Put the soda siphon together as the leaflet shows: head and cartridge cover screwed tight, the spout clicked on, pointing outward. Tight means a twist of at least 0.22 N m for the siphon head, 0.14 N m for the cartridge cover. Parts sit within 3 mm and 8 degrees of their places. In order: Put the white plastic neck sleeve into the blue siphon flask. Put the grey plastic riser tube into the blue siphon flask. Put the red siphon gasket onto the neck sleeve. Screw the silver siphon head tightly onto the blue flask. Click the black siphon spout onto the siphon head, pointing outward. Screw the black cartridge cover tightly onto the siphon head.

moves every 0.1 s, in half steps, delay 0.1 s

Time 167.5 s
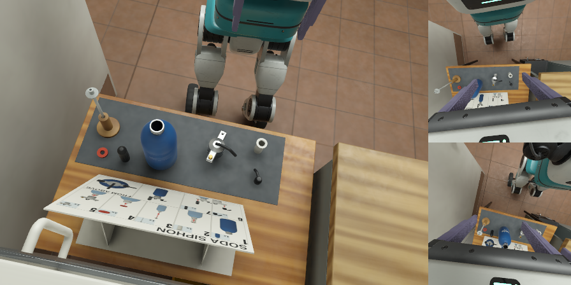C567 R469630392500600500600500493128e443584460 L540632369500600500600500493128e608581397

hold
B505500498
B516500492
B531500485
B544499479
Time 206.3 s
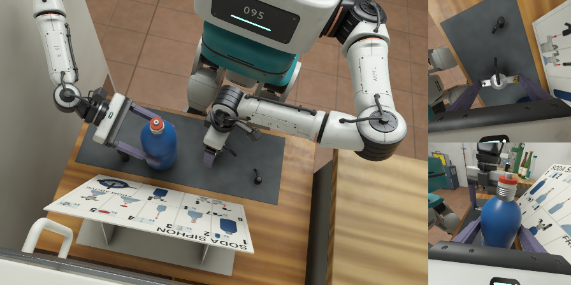C567 R488704331589537474471500404092e413654419 L522720337500600500458500409107e590632313

L500484500500506500490
L500466500500512500490
L500442500500520500500e507468504
L498420501500528500500e510456508
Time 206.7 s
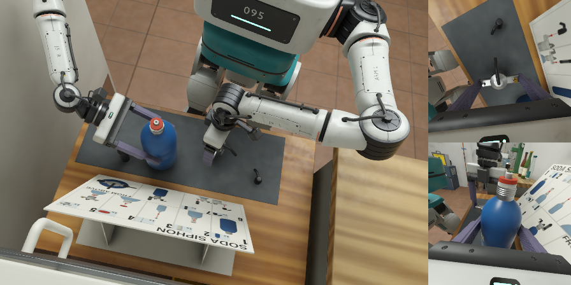C567 R488704331589537474471500404092e413654419 L522717337500600500454500411107e591631313

L500408500500534500500e511454510
L500402500500536500500
L498400499500536500500
L496402499499538498500
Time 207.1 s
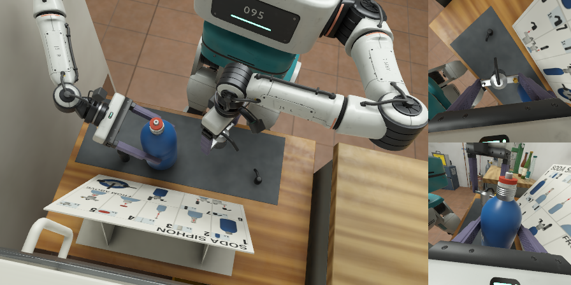C567 R488704331589537474471500404092e413654419 L522697337499600500433500425107e594621315

L483404498499540498500
L468408498500542500500e472464518
L449418495500544500500e454468521
L431430491498546501500e435478521
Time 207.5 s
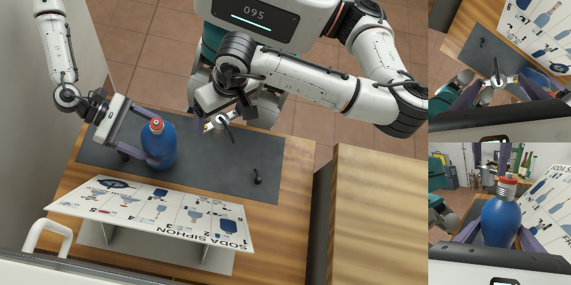C567 R488704331589537474471500404092e413654419 L519676337500600501414501450107e591613318

L419448490498544501500e422488525
L411462491499540502500e415494531
L408468489499538502500e413496538
L410472489499536502500e414498543
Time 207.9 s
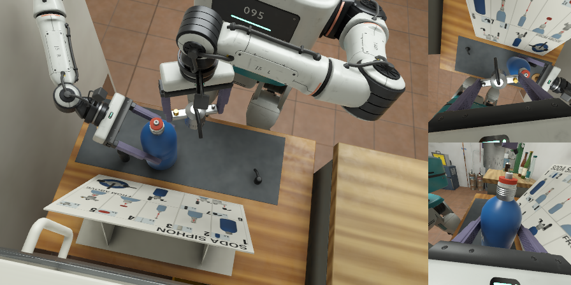C567 R488704331589537473471500404092e413655419 L501663335501600501402501481107e574610324

L421478490499532502500e423500545
L438486492499526502500e438502541
L461500494499516502500e465504524
L480512495
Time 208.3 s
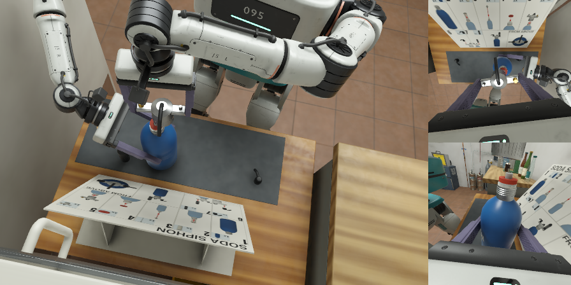C567 R488704331589537473471500404092e413655419 L484658334501600501400501506107e556611334

R500500500 L493512498498502501500
hold
hold
hold
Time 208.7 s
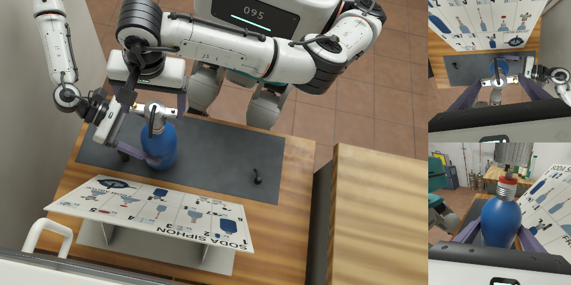C567 R488704331589537474471500404092e413654419 L482660333500600500400500510107e554612335

hold
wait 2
L500508500
L500516500
L500518500
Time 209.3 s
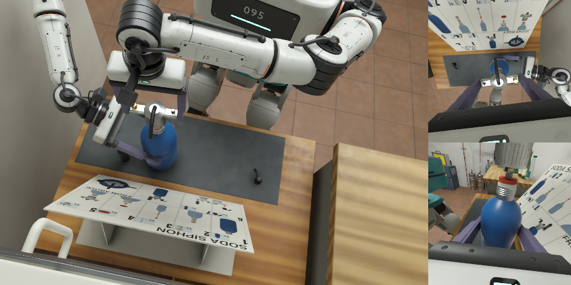C567 R488704331589537474471500404092e413654419 L482661333500600500400500509107e554612335

L500518500
L500518500
L501516502
L501514502
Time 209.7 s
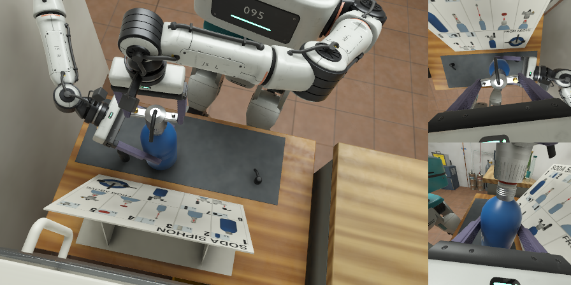C567 R488704331589537474471500404092e413654419 L482666333500600500400500509107e555614333

L500516500
L500516500
L500512500
hold
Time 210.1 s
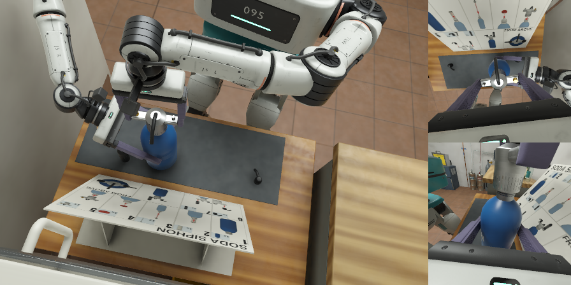C567 R488704331589537474471500404092e413654419 L482669333500600500400500509107e555616332

hold
hold
L501504502500530500500
L502502501500566500500e501502498
L502502501500588500500
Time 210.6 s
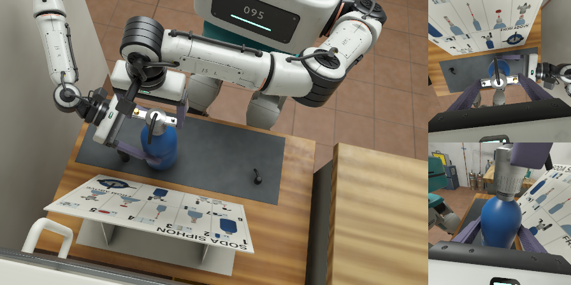C567 R488704331589537474471500404092e413654419 L482669333500600500403500525107e555616332

L502502501500600500500
L502502501500606500500e503508495
L504502501500606500500
L504502499500594500500
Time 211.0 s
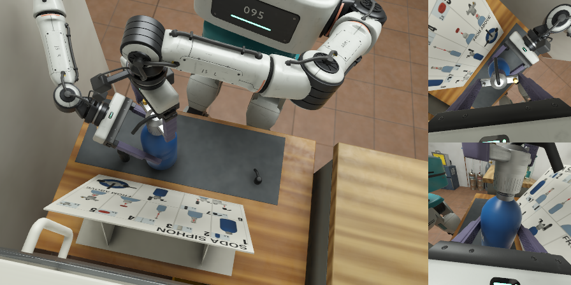C567 R488704331589537474471500404092e413654419 L482669333500600500448500586107e555618331

L504502499500574500500
L502502499500542500500
L502502499500514500500
hold
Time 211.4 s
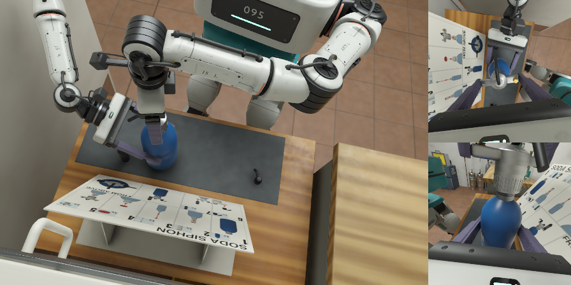C567 R488704331589537473471500404092e413654419 L482669333500600500492500600107e555620330

hold
L502502499500500500522
hold
hold
hold
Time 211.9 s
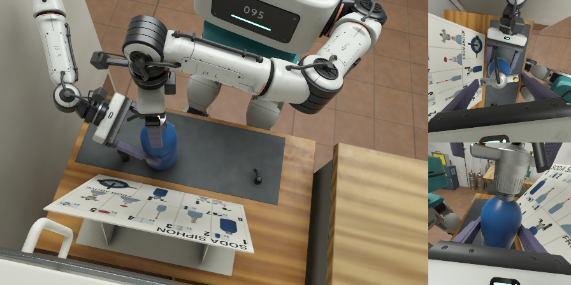C567 R487704331589537473471500404092e413654419 L483669334500600500493500600121e556620330

hold
hold
L498496499500482500500e501492504
L499488498500454500500
L499482498500428500500
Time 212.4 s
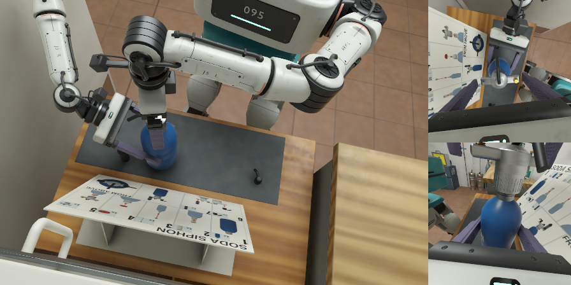C567 R488704331589537474471500404092e413654419 L483669333500600500482500598128e556619330

L499480496500410500500e499480511
L499484498500402500500e501478510
L500492500500398500500e502486506
L500498500500398500500e501488504
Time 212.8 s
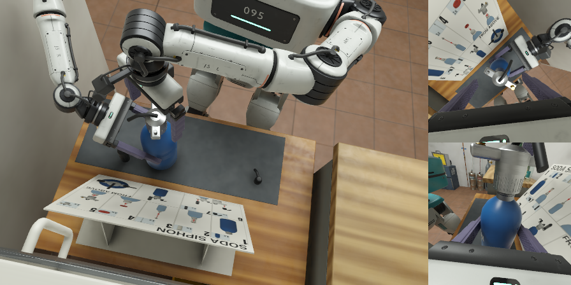C567 R488704331589537474471500404092e413655419 L483665333500600500423500563128e556615332

L499500498500398500500
L500500500500398500500
L500500500500400500500
L500500500500400500500e503488505
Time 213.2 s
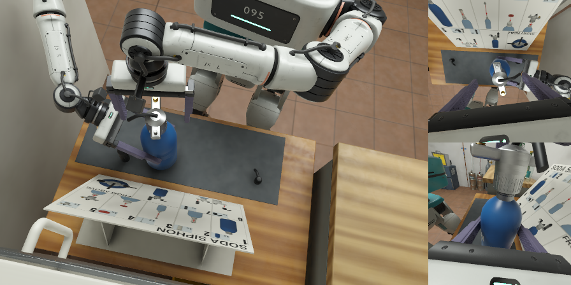C567 R488704331589537474471500404092e413654419 L482665333500600500401500489128e556614333

L500500500500398500500
L500500500500398500500
L500500500500398500500e503486505
L500500500500400500500
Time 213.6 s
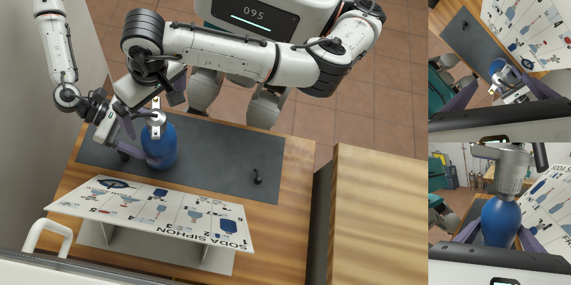C567 R488704331589537474471500404092e413655419 L482665333500600500430500429128e556612334

L500500500500400500500
L500500500500398500500e502486508
L500500500500398500500
L501500502502400499500e502486508
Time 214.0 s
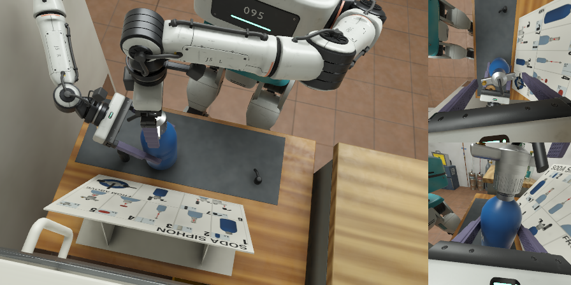C567 R488704331589537474471500404092e413654419 L482665333500600499511499401128e557608335

L500500500502400499500
L500500500500398500500
L500500500500398500500e503484510
L500498500500398500500
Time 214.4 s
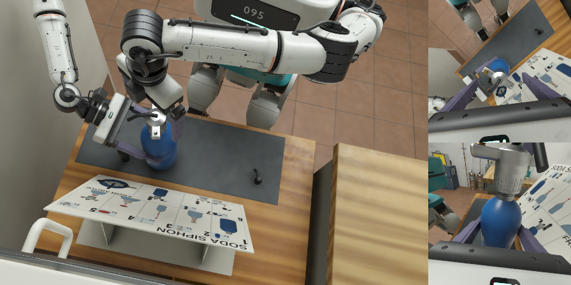C567 R488704331589537474471500404092e413654419 L482665333500600500578500438128e557606337

L500500500500398500500
L500500500500400500500e501484512
L500500500500400500500
L500500500500398500500
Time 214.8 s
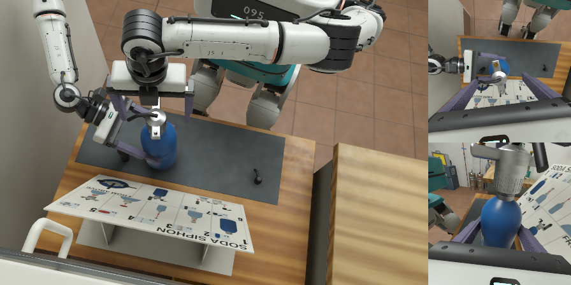C567 R488704331589537474471500404092e413654419 L482665333500600500599500511128e557602339

L500500500500398500500e500484515
L498504501500400500500e502492508
L499512502500400500500
L501520502500406500500
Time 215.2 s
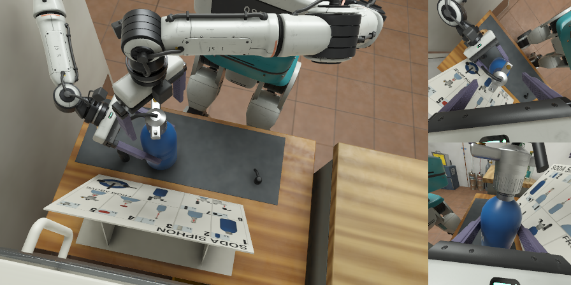C567 R488704331589537474471500404092e413654419 L482665333500600500570500572128e557600342

L501520504500418500500e503502495
L501512502500442500500e502506493
L500506500500474500500
hold
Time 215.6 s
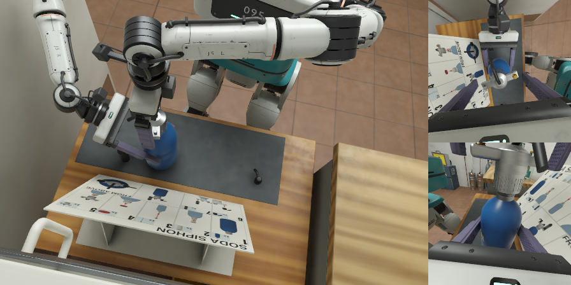C567 R488704331589537474471500404092e413654419 L482669333500600500516500599128e557600341

hold
hold
L500500500500502500460
L500500500500500500460
L500498500500500500460
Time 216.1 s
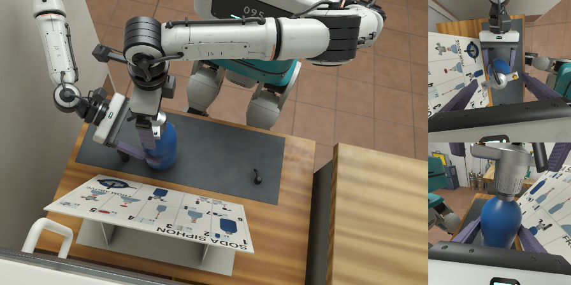C567 R488704331589537474471500404092e413654419 L482669333500600500514500599128e557600341

L500498500500500500460
L500500500498500501490
L500500500498500501490
L499500498500516500490
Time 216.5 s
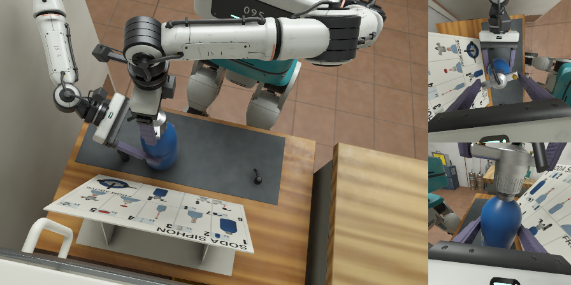C567 R488704331589537474471500404092e413654419 L483669334500600500513500599108e557600341

L499500498500546500500
L502502499501572502500
L502502499501590502500e507510486
L502502499500600500500
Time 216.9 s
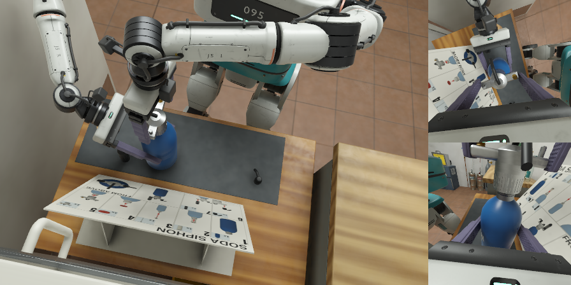C567 R488704331589537473471500404092e413654419 L483669333500600500544500590108e557602339

L502502499500602500500
L501502498500600500500e503516487
L501502498500600500500
L501502498500602500500
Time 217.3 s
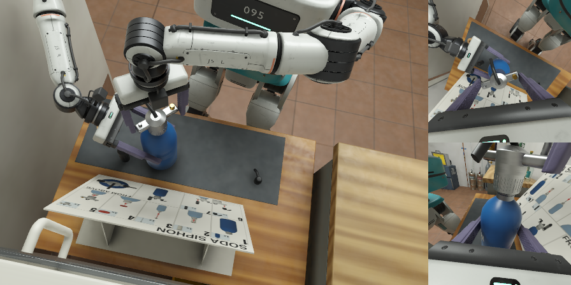C567 R488704331589537473471500404092e413654419 L483670333500600500594500533108e558605336

L501502498500602500500e502514491
L501502498500602500500
L500502500500602500500
L499502498500600500500e498514492
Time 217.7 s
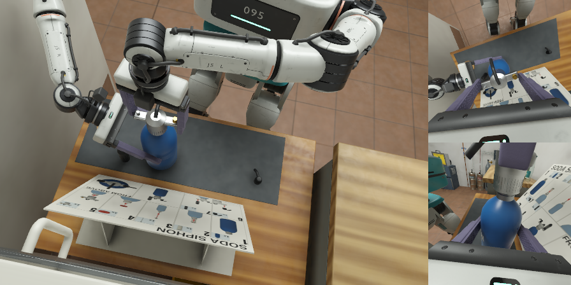C567 R488704331589537473471500404092e413654419 L483670332500600500590500456108e558609334

L499502498500600500500
L499502498500602500500e497512495
L499502498500602500500
L500502500500602500500
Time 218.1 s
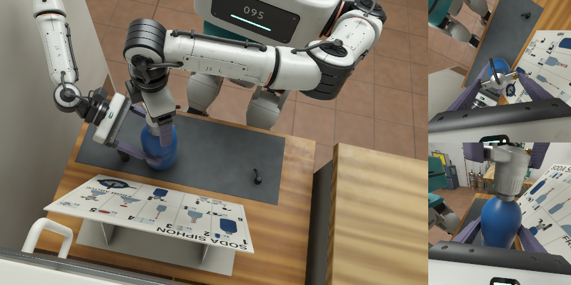C567 R488704331589537473471500404092e413654419 L483670332500600500532500405108e557612332

L500502500500602500500e495508497
L500502500499602498500
L498502501499600498500
L500502500499600498500
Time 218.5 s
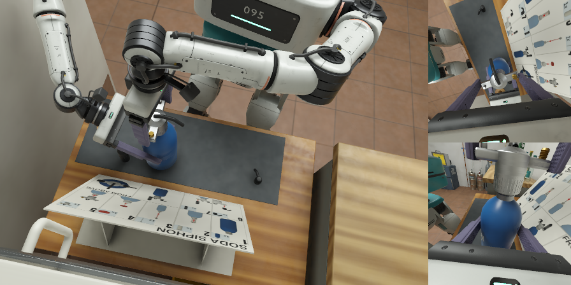C567 R488704331589538474471500404092e413654419 L482670332499600500465500406108e557615332

L500502500500602500500e498508499
L500502500500602500500
L500502500499602498500
L500502500499602498500e498504501
